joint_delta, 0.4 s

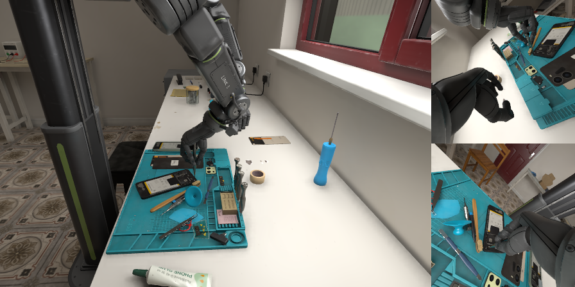R joints 53 36 -110 76 97 -70 -144, 306 -224 828, -2 5 -100, -100 0 2, 1, tips 13 30 105, 19 40 105, 5 47 106, -8 35 52, -18 33 47. L joints 66 0 -135 58 156 -13 -76, 434 -70 845, -6 0 -100, -13 99 1, 14, tips 14 -21 91, 14 -59 92, 5 -37 63, -8 -33 55, -18 -33 50. Torso joints 928. Base. Camera 324 -808 1180, 6 89 -45, 100 -6 2

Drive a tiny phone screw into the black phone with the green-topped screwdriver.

R478527532497539536549499t500504499i500500500m501497499r500500500l500500500 L500500500500500499500499t500500500i499501500m500500500r500500500l500501500 B500500500
